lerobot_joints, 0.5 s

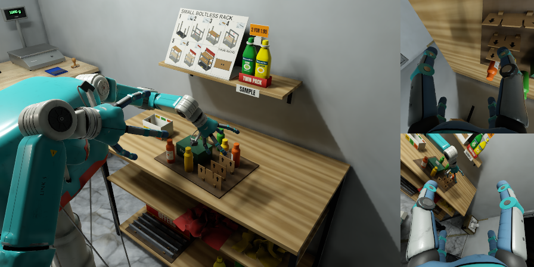R joints 69 40 -18 127 82 -78 111, 373 -33 560, 31 83 -46, 94 -33 4, 126, tips 0 -73 123, 72 0 123, 0 72 123, -72 0 123. L joints 10 60 -10 122 31 -82 53, 463 448 227, 61 22 -76, -73 -23 -65, 126, tips 0 73 123, 73 0 123, 0 -73 123, -73 0 123. Torso joints 562. Base. Camera 676 -564 905, -25 81 -52, 96 28 -1
{"right_j1.pos": 68.7, "right_j2.pos": 40.0, "right_j3.pos": -18.0, "right_j4.pos": 127.1, "right_j5.pos": 82.4, "right_j6.pos": -77.6, "right_j7.pos": 110.5, "right_grip.pos": 100, "right_thumb_x.pos": 0.0, "right_thumb_y.pos": -72.6, "right_thumb_z.pos": 123.2, "right_index_x.pos": 72.4, "right_index_y.pos": 0.0, "right_index_z.pos": 123.3, "right_middle_x.pos": 0.0, "right_middle_y.pos": 72.4, "right_middle_z.pos": 123.3, "right_ring_x.pos": -72.4, "right_ring_y.pos": 0.0, "right_ring_z.pos": 123.3, "left_j1.pos": 9.8, "left_j2.pos": 60.1, "left_j3.pos": -10.5, "left_j4.pos": 122.2, "left_j5.pos": 31.4, "left_j6.pos": -81.9, "left_j7.pos": 53.1, "left_grip.pos": 100, "left_thumb_x.pos": 0.0, "left_thumb_y.pos": 72.7, "left_thumb_z.pos": 123.1, "left_index_x.pos": 72.8, "left_index_y.pos": 0.0, "left_index_z.pos": 123.1, "left_middle_x.pos": 0.0, "left_middle_y.pos": -72.8, "left_middle_z.pos": 123.1, "left_ring_x.pos": -72.8, "left_ring_y.pos": 0.0, "left_ring_z.pos": 123.1, "t1.pos": 561.9, "forward.pos": 0.0, "left.pos": 0.0, "turn_left.pos": 0.0}

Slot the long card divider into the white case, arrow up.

{"right_j1.pos": 68.7, "right_j2.pos": 40.0, "right_j3.pos": -18.0, "right_j4.pos": 127.1, "right_j5.pos": 82.4, "right_j6.pos": -77.5, "right_j7.pos": 110.5, "right_grip.pos": 100, "right_thumb_x.pos": 0.0, "right_thumb_y.pos": -72.5, "right_thumb_z.pos": 123.2, "right_index_x.pos": 72.3, "right_index_y.pos": 0.0, "right_index_z.pos": 123.3, "right_middle_x.pos": 0.0, "right_middle_y.pos": 72.3, "right_middle_z.pos": 123.3, "right_ring_x.pos": -72.3, "right_ring_y.pos": 0.0, "right_ring_z.pos": 123.3, "left_j1.pos": 11.2, "left_j2.pos": 60.7, "left_j3.pos": -9.9, "left_j4.pos": 121.2, "left_j5.pos": 39.2, "left_j6.pos": -86.6, "left_j7.pos": 52.0, "left_grip.pos": 85, "left_thumb_x.pos": 0.0, "left_thumb_y.pos": 60.7, "left_thumb_z.pos": 123.1, "left_index_x.pos": 60.8, "left_index_y.pos": 0.0, "left_index_z.pos": 123.1, "left_middle_x.pos": 0.0, "left_middle_y.pos": -60.8, "left_middle_z.pos": 123.1, "left_ring_x.pos": -60.8, "left_ring_y.pos": 0.0, "left_ring_z.pos": 123.1, "t1.pos": 561.9, "forward.pos": 0.1, "left.pos": 0.0, "turn_left.pos": 0.0}
